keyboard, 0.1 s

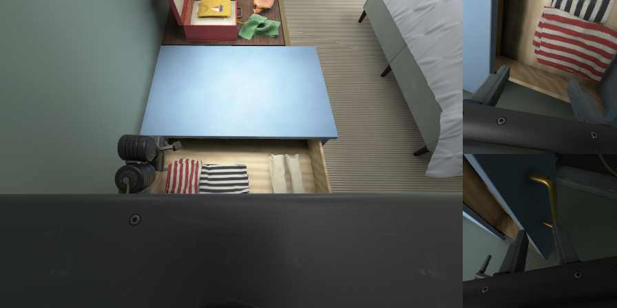R 95 754 26, -57 63 53, 0 64 -77, 35. L -249 654 278, 0 96 28, -1 28 -96, 80. Base. Head 0 66. Camera 1547, 0 91 41, 100 0 0

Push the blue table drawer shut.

R> a2 f9 w1 L> r7 i1
